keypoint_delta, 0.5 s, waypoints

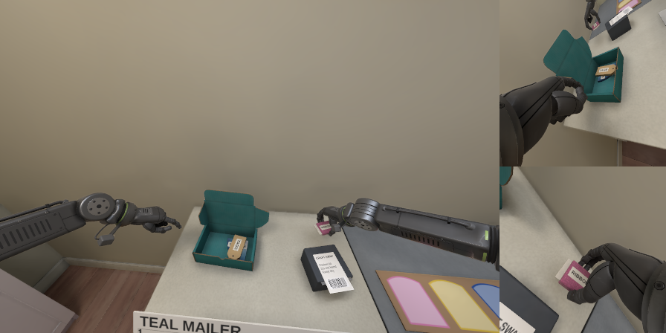R 288 542 402, 0 100 0, -24 0 97, 44, tips 12 8 105, 20 65 106, 5 65 105, -8 35 47, -18 35 43. L -285 481 333, 6 100 4, -84 7 -53, 0, tips 27 -66 79, 24 -92 102, 5 -33 54, -8 -32 49, -18 -31 46. Base. Camera 1452, 0 56 83, 100 0 0

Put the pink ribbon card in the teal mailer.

R339501454518499527480499473t501512499i500494499m499493499r500500500l500500500 L500500500t501500501i500500500m500500500r500500500l500500500
